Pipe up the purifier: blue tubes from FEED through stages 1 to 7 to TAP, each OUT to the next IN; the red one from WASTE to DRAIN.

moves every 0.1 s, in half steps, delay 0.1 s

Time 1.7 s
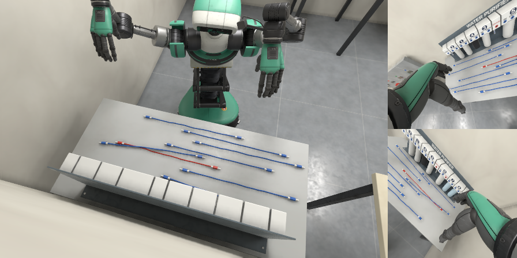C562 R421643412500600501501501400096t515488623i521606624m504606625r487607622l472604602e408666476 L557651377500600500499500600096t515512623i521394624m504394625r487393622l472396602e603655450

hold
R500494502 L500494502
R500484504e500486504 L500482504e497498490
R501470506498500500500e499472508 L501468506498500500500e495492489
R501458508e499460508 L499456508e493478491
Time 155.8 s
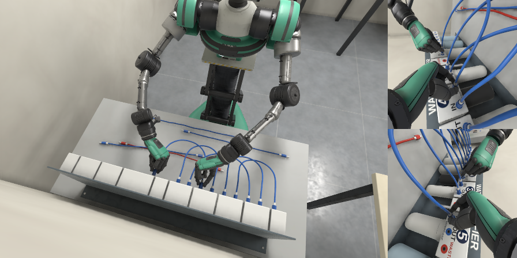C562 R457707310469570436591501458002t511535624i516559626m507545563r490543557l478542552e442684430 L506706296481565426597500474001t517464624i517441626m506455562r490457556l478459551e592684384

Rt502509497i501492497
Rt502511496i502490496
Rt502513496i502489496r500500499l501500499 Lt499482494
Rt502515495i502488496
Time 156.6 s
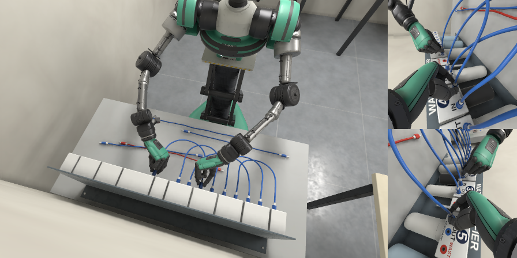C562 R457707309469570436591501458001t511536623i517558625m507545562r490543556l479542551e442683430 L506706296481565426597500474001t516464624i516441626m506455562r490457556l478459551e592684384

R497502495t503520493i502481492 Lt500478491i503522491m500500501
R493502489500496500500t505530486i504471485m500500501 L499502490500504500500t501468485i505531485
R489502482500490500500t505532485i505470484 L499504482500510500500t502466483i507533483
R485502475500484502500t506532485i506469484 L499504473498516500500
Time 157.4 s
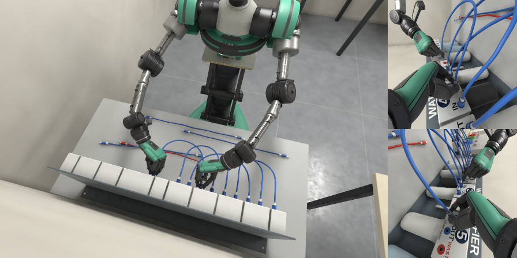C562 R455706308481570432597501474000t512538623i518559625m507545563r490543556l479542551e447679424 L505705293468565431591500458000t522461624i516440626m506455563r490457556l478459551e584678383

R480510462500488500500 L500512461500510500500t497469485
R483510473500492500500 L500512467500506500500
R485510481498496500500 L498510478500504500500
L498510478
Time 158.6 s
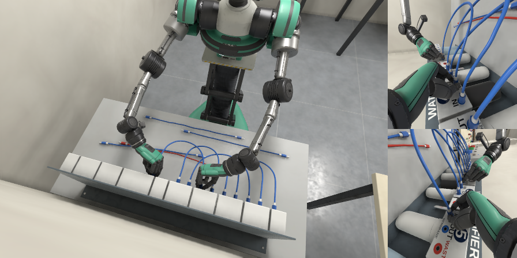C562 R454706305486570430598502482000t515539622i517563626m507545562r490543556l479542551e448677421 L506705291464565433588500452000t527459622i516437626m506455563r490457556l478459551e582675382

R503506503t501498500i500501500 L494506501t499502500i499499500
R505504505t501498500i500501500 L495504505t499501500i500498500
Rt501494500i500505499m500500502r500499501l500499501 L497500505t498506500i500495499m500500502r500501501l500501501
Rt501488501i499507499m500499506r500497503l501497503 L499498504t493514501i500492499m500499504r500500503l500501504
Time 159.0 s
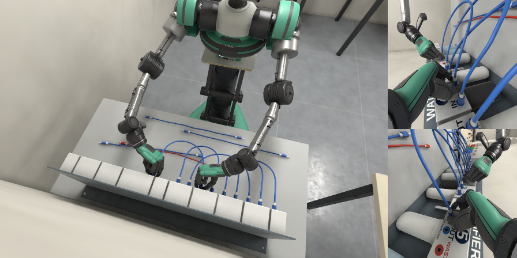C562 R455707305486570430598502482005t515535623i517565626m507545563r490543556l478541551e447678422 L505706291464565433588500453004t526464623i515435626m506455564r490457556l478459551e583677382

R500496502t500487501i498505499m500498507r500498506l500498505 Lt489516501i500494500m500501506r500501504l500501503
Rt500492502m500499507r500499504 L500498502498500500500t492510501i500497500m500500504r500502507l501501506
Rm499500506r500500503l500500502 L503500505492496502500t494504501m500502505l501501504
Rr500500502l500501503 L505502511487490505500t494503501m500501504r500500503l501501504
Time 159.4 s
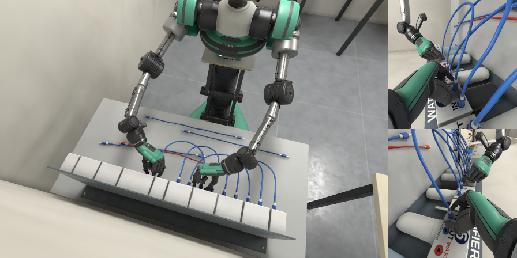C562 R455707306486570430598502482019t515523625i515570625m506543572r490540562l478539556e447678423 L505706293465562430589499454018t517476624i515429626m506456571r490459564l479461558e585678383

Rt500501500m500500502r500500502 L507506521481486507500t494503501i500501500m500501504r500500502
Rr500500502 L507506529478482510500t498497500i500504500m500500503r500501502
Rm500501501r500500502l501500501 L507508533474482511500t501494500i500506500r500501502
Rr500500502 L506506531474482511500t502489498i501509498m500499500r500500501e552546532
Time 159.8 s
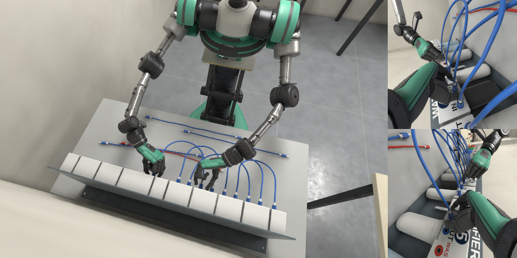C562 R455707306486570430598502482018t515524624i515570625m506543574r490540564l478540558e447678423 L506707297470550419593499464015t514474625i515432626m506457574r490460566l479461559e597690388

Rr500500502l500499501 L505504528478484510500t501497500i500503500m500499500
Rl500499501 L504504522484488508500
L501504512491494504500m500500501
Lt500501500
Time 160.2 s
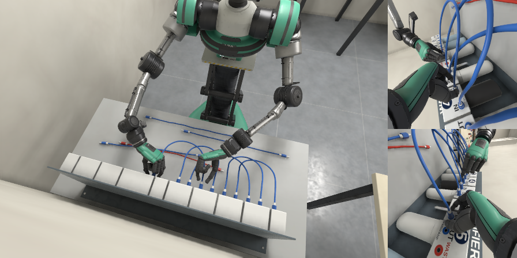C562 R455707306486570430598502482018t515524624i515570625m506544574r490540566l479539559e447678423 L507707301474538411596500472010t515471625i515435626m507456574r490460566l479461559e602697393

hold
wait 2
L500498502t500496500i500504500
L499498502t500494500i500506500
L499500502i500506500
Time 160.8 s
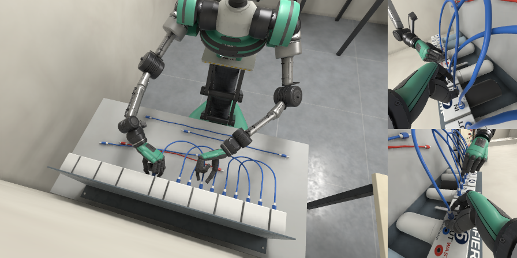C562 R455707306486570430598502482018t515524624i515570625m506544574r490540566l479539559e447678423 L507707301474538411596500472008t515469625i515437626m507456575r490460566l479461559e602697393

Lt500495500i501507500
Lt500495500i501507500
Lt500495500i501507500
Lt500495500i501507499
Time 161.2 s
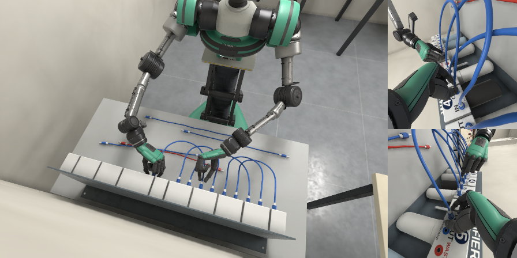C562 R455707306486570430598502482018t515524624i515570625m506544574r490540566l479539559e447678423 L507707301474538411596500472000t515464625i516445626m507456575r490460566l479461559e602697393

Lt500493500i501508498
Lt500494499i500505499
L499500496t501482493i503520492m500500498r500500499l500499499
L498498492t504468485i507534483m500500497r500500497l500500498
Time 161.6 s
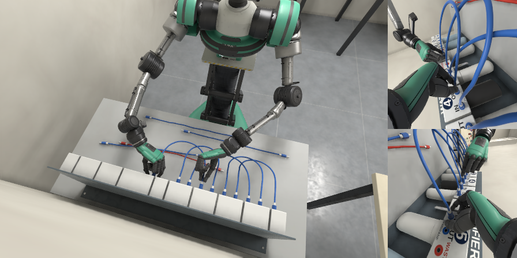C562 R455707306486570430598502482018t515524624i515570625m506544574r490540566l479539559e447678423 L507707302474538411596500472000t515462626i516444627m507456575r490460566l479461559e602697393

L498500490t505459476i508543473m500500497l501500497
L499502488t503459477m500500497r500500497l501499497
L497498482m500500497r500500497l501499497
L496496476i509543474m500500497r500500497
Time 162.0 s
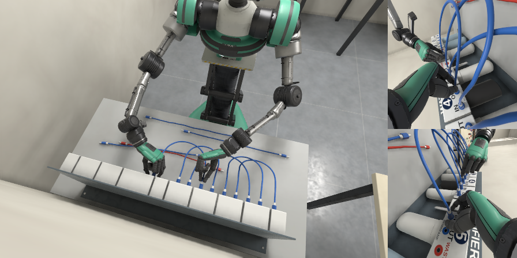C562 R455707306486570430598502482018t515524624i515570625m506544574r490540566l479539559e447678423 L507707301474538411596500472000t515461625i516445627m507456571r490460562l479460556e601696392

L497496472498498500500t505461478i508542475m500500497r500500497l500500498
L498498468t504466483i507537480m500500497r500500497l500500498
L497498466t503471487i506532484m500500497r500499498
L499498465t502476490i504527488l500499499
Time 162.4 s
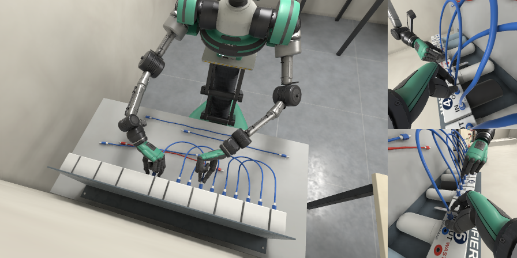C562 R455706307486570430598502482018t515524624i515570625m506544574r490540566l479539559e447678423 L506707300474538411596500472000t515461625i517445627m507456567r491460559l479460553e600695392

L501500465t501481493i503522491l500499500
L504500466t501487496i502516495m500500502r499499501l500500501
Lt500489497i501513496m500500503r499500503l500501502
L501502473m500500504l500501503
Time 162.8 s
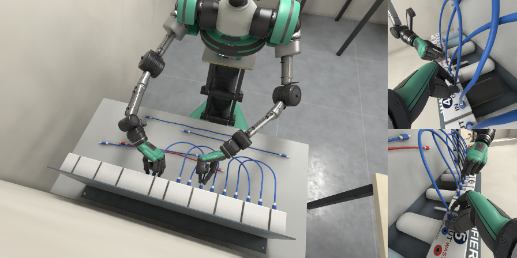C562 R455706307486570430598502482018t515524624i515570625m506544574r490540566l479539559e447678423 L506706299474538411596500472000t515463625i517446626m507456567r490459559l478460554e600695391

Lr500500503
Lr500500502
Lm500500501l501500501
Lt500488496i501511496
L500502477t500494498i500505498m500500502r500500501l501500501
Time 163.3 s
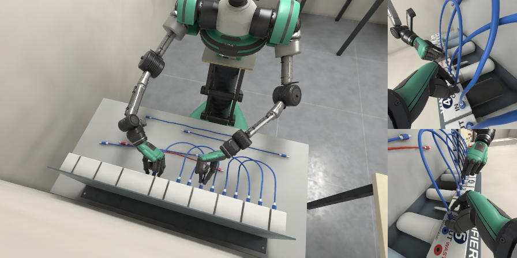C562 R455706307486570430598502482018t515524624i515570625m506544574r490540566l479539559e447678423 L506706299474538411596500472000t515464625i517447626m507456570r490459562l479460556e600695391

L500502484t500505499i499492500m500500503r500500502l500500502
L501502487t500511499i498481501m500500504
L500502494t500512499i499482499r500500502l500500502
L498502507i499488498
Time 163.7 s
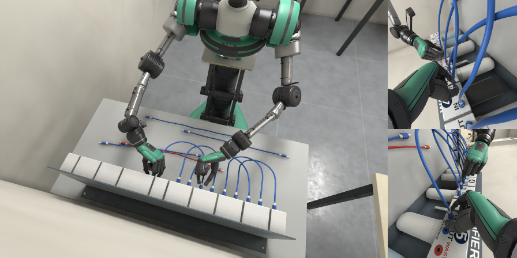C562 R455707305486570430598502482018t515524624i515570625m506544574r490540566l479539559e447678423 L506707297475538411596500473013t515473624i515433626m507456574r490459565l478460558e600695391

L499498513i500497499
Lt500501500r500501501
L501496504t500498500i500501500
R500492502 L501490504t500495500i500502500
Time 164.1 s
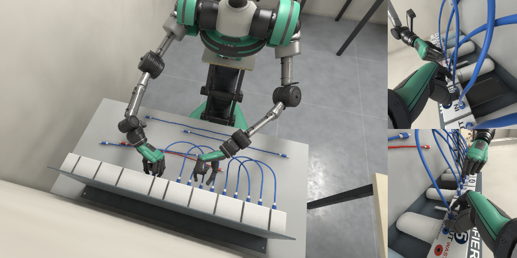C562 R455707306486570430598502482018t515524624i515570625m506544574r490540566l479539559e447678423 L506707299475537411596500473018t515476624i515429625m507456574r490460566l479460559e601696392

R502480508 L502480508t501486497i501512497m500500498r500500498l500500499
R504468524496502499500 L506468517504500499500t499500500i500501500m499500500r500499500l500501500
R507464542490504501500t500502500i500498500e453522551 L513460528510500498500t500492498i501509498m500500499r500500499l500500499
R509470566480508503500t500504499i500497499 L518462539517498496500t499507502i499496502m500500501r500500501l501500501
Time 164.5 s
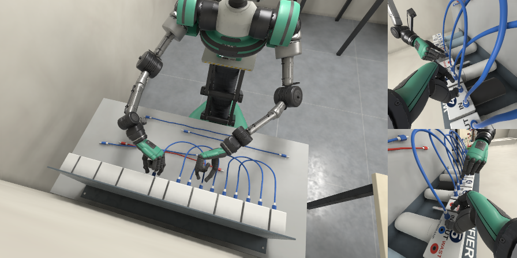C562 R456701310485568428598501480018t515524624i515570625m506544574r490540566l479539559e442680428 L508701302475540412596500473009t515469623i516435624m506456574r490459565l478461559e603695392

R512480579474508505500t501513497i501488497m500500498r500500498l500501498 L519468543523498494500t500505501
R513490573476506502500t500501500i500499500m500499500r499500500l501500500 L518478537523498492500i499495501
R512492553482504503500t501508499i501493499m500500499r500500499l500500499 L515484525517498494500
R506496525t499494502i499505502m500500501r500500501l500500501 L509494512
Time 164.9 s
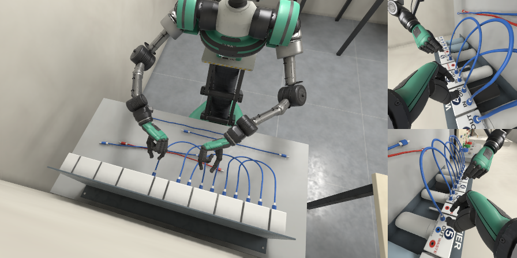C562 R458698324479555419597500475008t516531623i516564624m506543573r490540565l479539559e432687446 L511697310479553418597500474015t515474624i515433625m506456574r490460566l479461559e606694391

R504498507r500500501l500500501
R500502500500500498500
R500502500t500497500
hold
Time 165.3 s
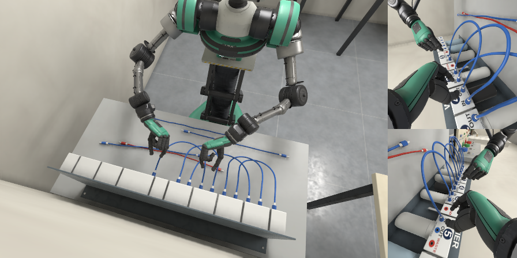C562 R458698324479554419597500475014t515527625i515568626m506544574r490540566l479539560e431688447 L512697310479554419597500475015t515474624i515432625m506456574r490460566l479461559e606694391

hold
hold
hold
B497503500
B489509500
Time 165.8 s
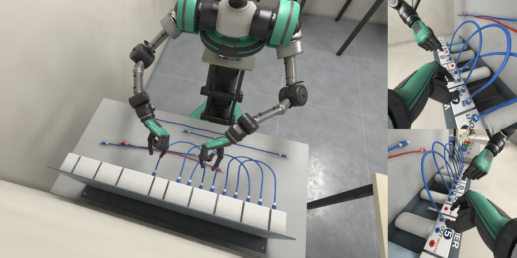C562 R459698324479554419597500475015t515526624i515568626m506544574r490540566l479539560e432688447 L512697310479554419597500475015t515474624i515432625m506456574r490460566l479461559e607694391

B480518500
B474523500
B475522500
B483515500
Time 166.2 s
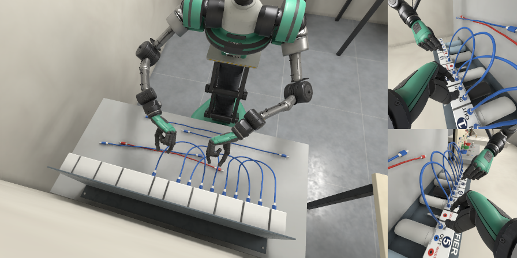C562 R470697332479554419597500475015t515526624i515568626m506544574r490540566l479539560e442688454 L523696318479554419597500475015t515474624i515432625m506456574r490460566l479461559e617694398

hold
hold
hold
hold
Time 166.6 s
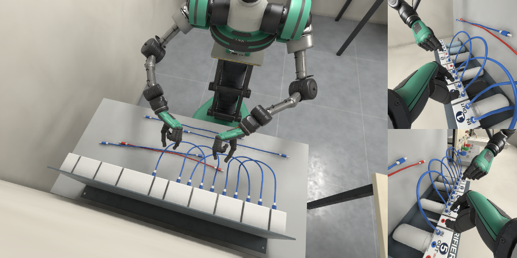C562 R470699332479555419597500475015t515526624i515568626m506544574r490540566l479539560e443688455 L523697318479554419597499475015t515474624i515432625m506456574r490460566l479461559e618694399

hold
hold
hold
hold
